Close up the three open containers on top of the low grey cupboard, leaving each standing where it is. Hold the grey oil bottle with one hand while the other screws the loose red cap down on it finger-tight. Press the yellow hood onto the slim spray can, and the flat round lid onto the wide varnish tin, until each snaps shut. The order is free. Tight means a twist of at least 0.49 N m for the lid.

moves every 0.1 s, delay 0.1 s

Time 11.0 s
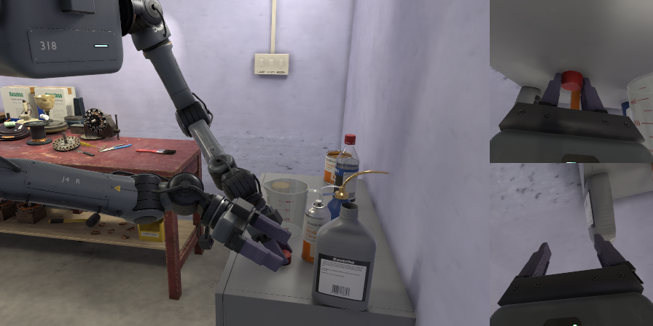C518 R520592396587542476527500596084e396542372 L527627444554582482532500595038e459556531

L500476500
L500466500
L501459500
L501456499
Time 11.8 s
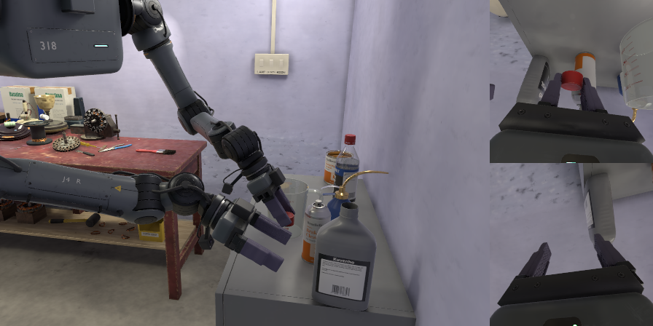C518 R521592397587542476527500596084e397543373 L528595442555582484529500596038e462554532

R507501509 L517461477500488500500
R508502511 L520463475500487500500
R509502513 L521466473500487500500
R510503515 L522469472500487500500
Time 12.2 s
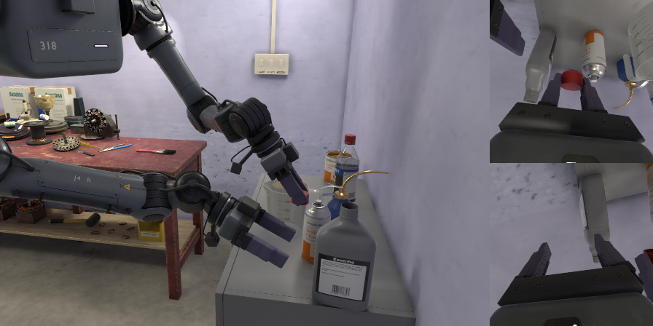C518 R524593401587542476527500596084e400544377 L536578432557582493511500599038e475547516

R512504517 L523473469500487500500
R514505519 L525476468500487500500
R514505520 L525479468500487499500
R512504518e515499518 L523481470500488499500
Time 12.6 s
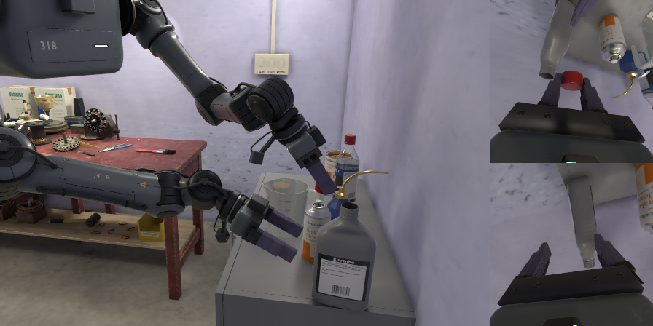C518 R530594409587542476527500596084e407545386 L547566418557582506491500600038e482534494

R508503514e512498513 L516486478500492500500
R505502508e507500509 L509491486499495500500
R502502505e503500505 L504497494
Re502500501
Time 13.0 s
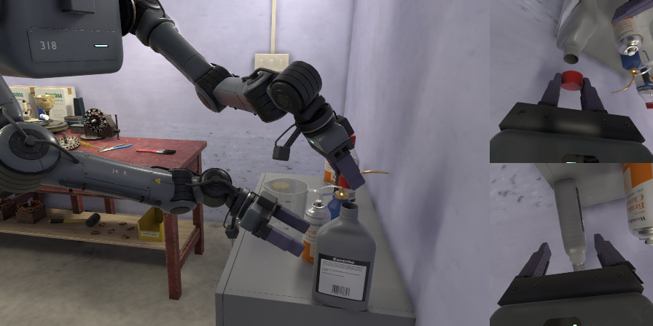C518 R533596414587542476527500596084e410544390 L553561409556582512479500598038e483526483

hold
hold
hold
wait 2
L501501501
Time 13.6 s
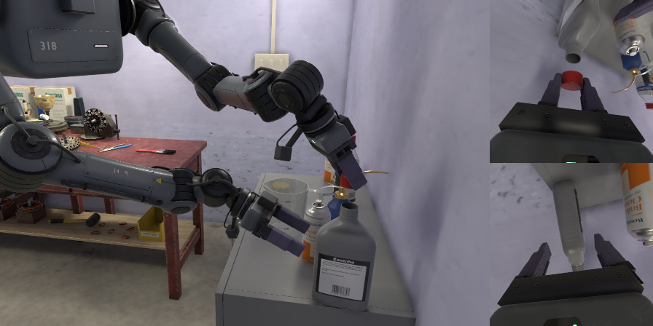C518 R533596415587542476527500596084e410544390 L553561409556582512479500598038e483526483

hold
hold
hold
R504501499 L500502500
R509504498 L500504500
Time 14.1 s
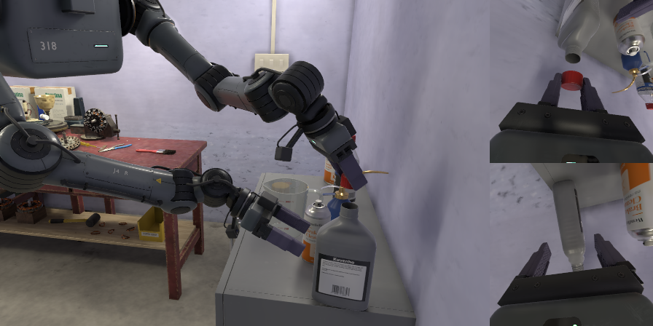C518 R533596415587542476527500596084e411544390 L554561410556582512479500598038e483526483

R515507496 L501507499
R520509495 L501510499
R522510495 L501512500
R521510495 L501511500
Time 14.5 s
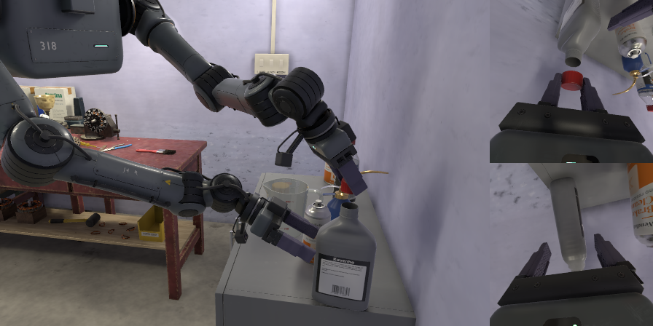C518 R541599413587542476527500596084e417542398 L554565409556582512479500598038e482527483

R515507496 L500508500
R510504497 L500506499
hold
R501501500
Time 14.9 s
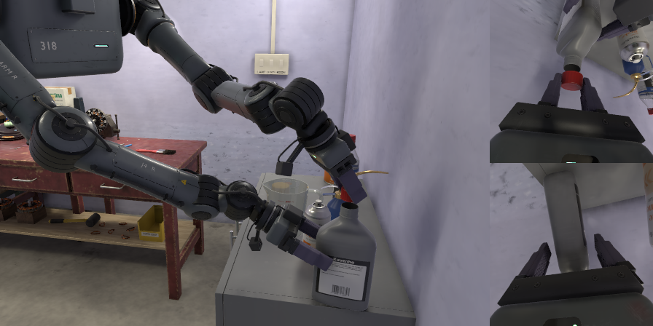C518 R547602411587542476527500596084e421539404 L554568409556582512479500598038e481527482

hold
R500500500500501500461
hold
hold
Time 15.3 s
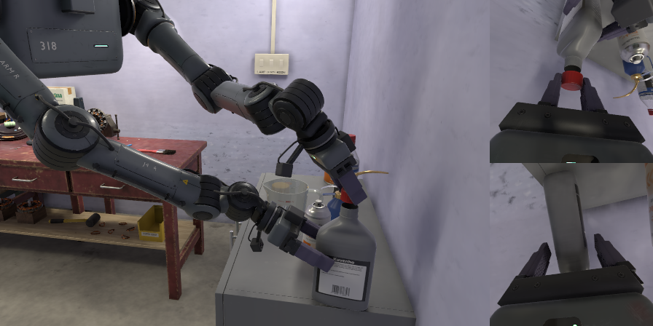C518 R547602411587542475527500596084e421539404 L554568409556582512479500598038e481527482

hold
hold
hold
hold
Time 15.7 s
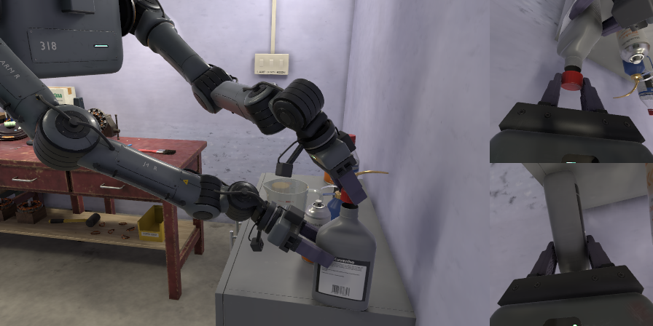C518 R547602411587542475528500596056e421539404 L554568409556582512479500598038e481527482

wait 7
R500500501
hold
hold
L500502500
L499504500
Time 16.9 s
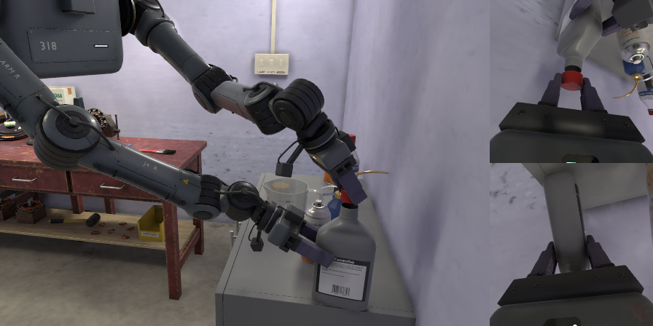C518 R547602411587542475528500596056e421539405 L554568409556582512479500598038e481527482

L499507500
L499509500
L500510500
L500509500
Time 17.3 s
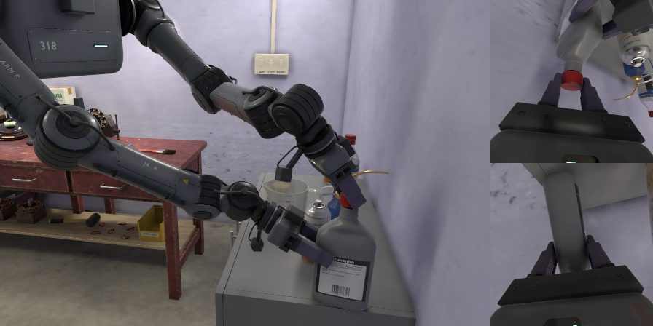C518 R547602411587542475528500596056e421539405 L554572409556582512479500598038e480528481

L500506500
L500504500
L500502500
hold
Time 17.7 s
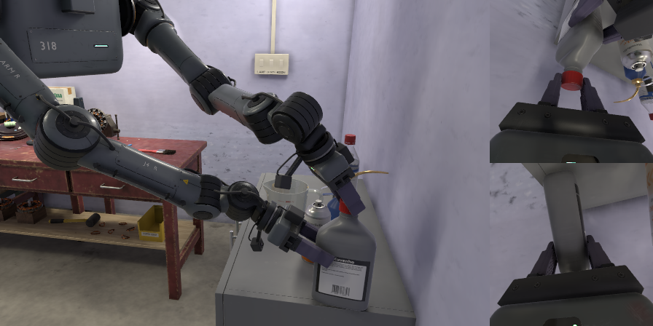C518 R547602411587542475528500596056e421539405 L554574409556582512479500598038e480528481

hold
L500501501
L500502501
L500504500500503500500
L500505500500507500500
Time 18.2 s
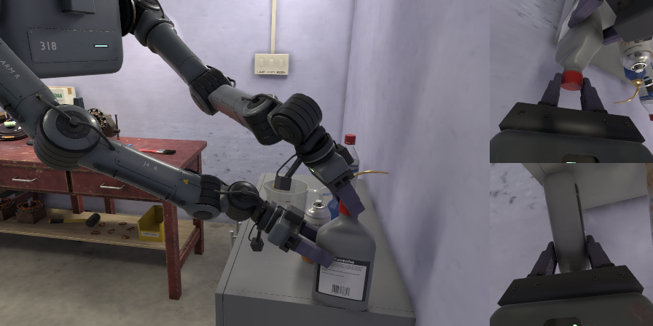C518 R547602411587542475528500596056e421539405 L554575409556582511480500598038e479529482

R500500502500499500500 L500505499500518500500
L500505499501529500500
L500505499500538500500e495526534
L499505498500543500500e491524529
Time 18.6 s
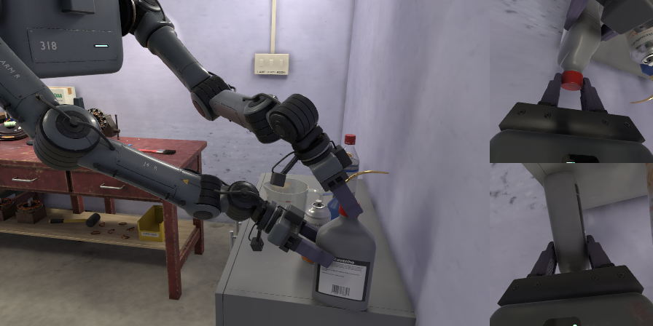C518 R547602411587542475528500596056e421539405 L554575408557582493513500599038e478537493

L499505498501544500500e489518517
L498505498501544500500e493509506
L499505499501545500500
L498506499501545500500
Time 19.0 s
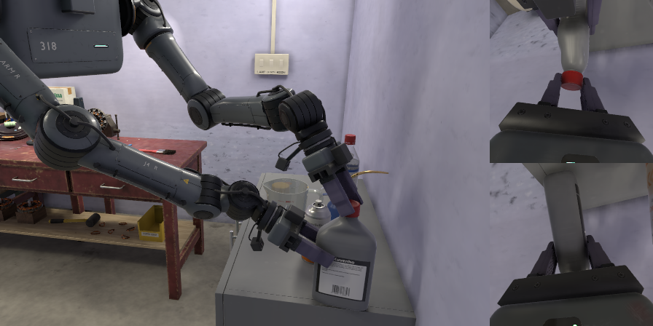C518 R547602411587543475528501596056e422539405 L554575407540582459571500570038e476541497

L498506500501543500500
L498506500501539500500
L498505501501530500500
L498505501501519500512
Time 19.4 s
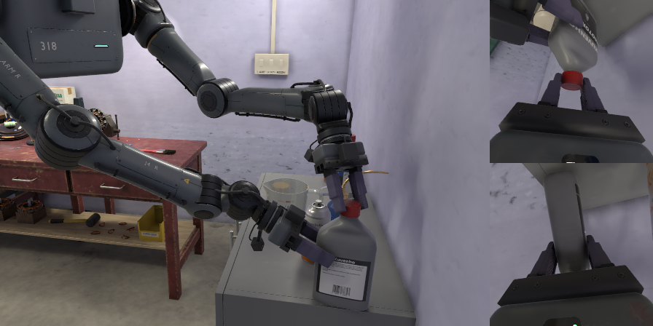C518 R547602411587543475528501596056e422539405 L553575407509582443599500516038e488527493

L498505501501509500500
hold
hold
hold
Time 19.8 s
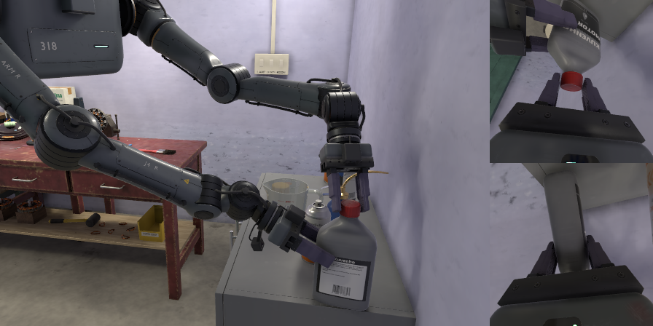C518 R547602411587542475527500596056e421540404 L553577407502582443600500504050e490524492

R500500499
hold
L500500500500495500500
L501500500500487500500
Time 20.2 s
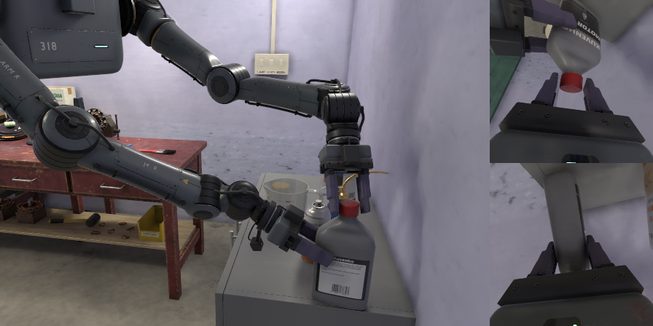C518 R547602412587542475527500596056e421540404 L553577407503582443600500505050e489525492

L501500499500477500500
L502499500500468499500
L502500500500461499500
L501500501500458500500
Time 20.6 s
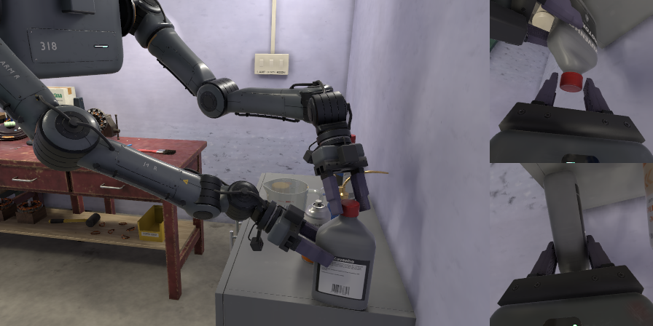C518 R547602411587542475527500596056e421540404 L553576408525582449590500543050e478539496

L501499501500458499500
L501499501500458499500
L502500502500457499500
L502500502500457499500
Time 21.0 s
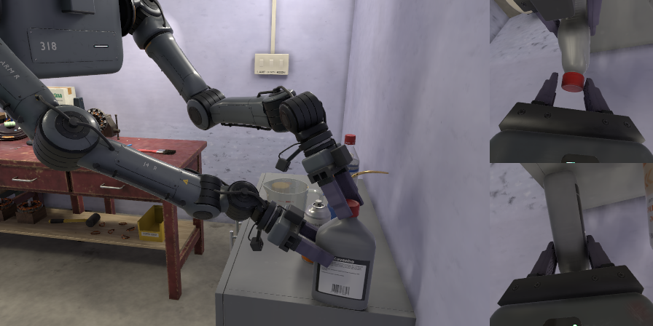C518 R547602411587542475527500596056e421540404 L553576408550582474546500589050e477540496

L502499503500460499500
L501499503501464499500
L501499502501473499500
L500499501500483500476
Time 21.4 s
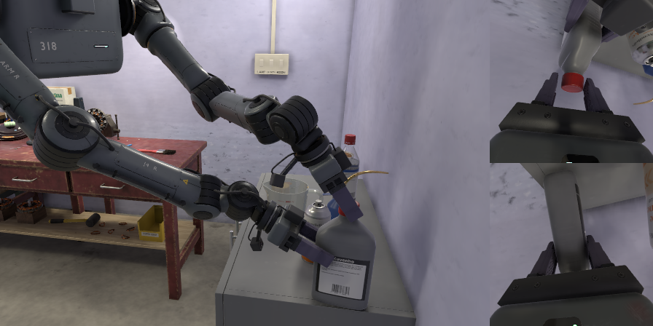C518 R547602411587542475527500596056e421540404 L554576409557582505490500600050e479530483

L500499501500492500500
hold
hold
hold
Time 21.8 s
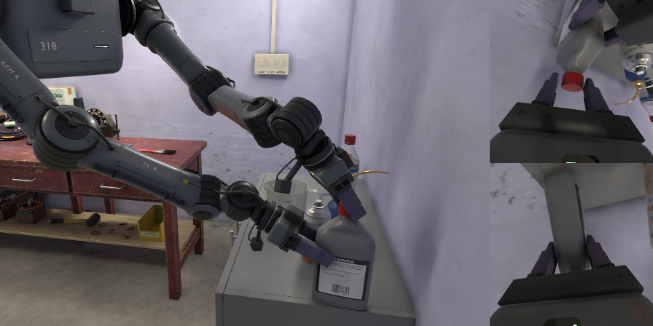C518 R547602411587542475527500596056e421540404 L554576409556582512479500598039e479528481

hold
hold
L500501500500500500500
hold
